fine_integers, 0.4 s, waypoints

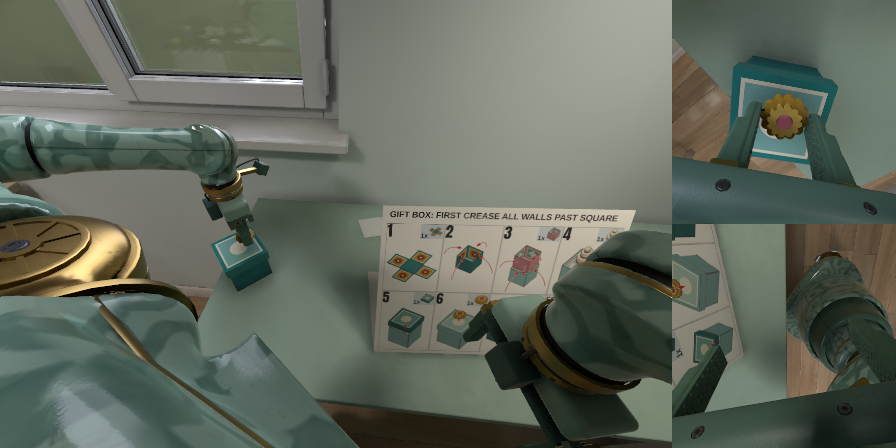R 320 -46 996, 0 0 -100, -67 -74 1, 110. L 284 462 928, 1 0 -100, -25 -97 0, 40. Base. Head 41 46. Camera 135 54 1351, 52 46 -72, 66 -75 0
31997,-4599,99572,29269,-11270,-11,10951,28421,46233,92795,31149,-3942,184,4002,0,0,0,7207,7994

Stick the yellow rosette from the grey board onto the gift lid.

32028,-4601,99575,29269,-11269,4,10951,27284,46680,92754,31157,-3805,-13,3390,9,-19,-4,7205,7995
